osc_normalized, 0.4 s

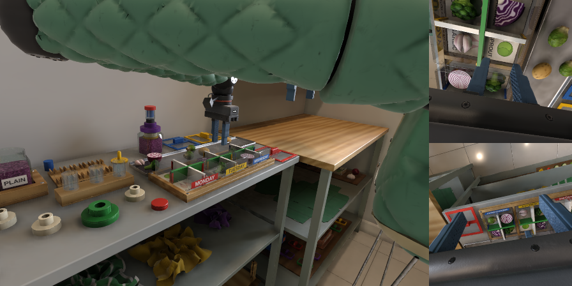R 410 -61 1107, 0 0 -100, 0 100 0, 110. L 645 -5 932, -1 1 -100, 100 -3 -1, 33. Base. Camera 112 603 1164, 65 -71 -29, -72 -69 6

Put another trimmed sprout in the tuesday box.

[0.003, -0.002, -0.002, 0.000, 0.000, 0.000, -1.00, 0.535, -0.038, -0.011, 0.007, -0.007, -0.080, 0.41, 0.000, 0.000, 0.000]
